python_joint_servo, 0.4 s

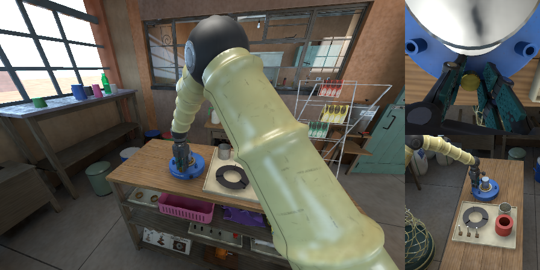R joints 139 -15 11 90 5 -46 52, 789 17 918, 1 -1 -100, -59 -81 0, 28. Torso joints 555. Camera 141 -13 1435, 89 -12 -44, -13 -99 0
arm.servo_j([2.421, -0.267, 0.192, 1.578, 0.079, -0.802, 0.900])
arm.gripper.move(0.028)
torso.move(0.555)

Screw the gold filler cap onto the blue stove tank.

arm.servo_j([2.433, -0.262, 0.191, 1.605, 0.087, -0.783, 1.645])
arm.gripper.move(0.018)
torso.move(0.556)
